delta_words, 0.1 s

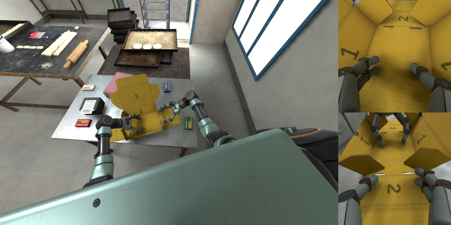R -39 694 383, -78 58 -22, -28 0 96, 73, tips 0 -41 147, 12 48 149, -12 49 150. L -198 714 335, 63 70 34, 38 10 -92, 61, tips 0 40 145, 12 -38 147, -12 -39 147. Base. Camera 736, 0 86 51, 100 0 0

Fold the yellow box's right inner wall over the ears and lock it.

R right 30 up 11 away 8 tipaway 2 ccw 1 tipright 1 open 25t500483498i500506497m500509496 L down 11 near 2 tipaway 1 tipleft 1 open 1t500501501i500500500m500501500 B500500500
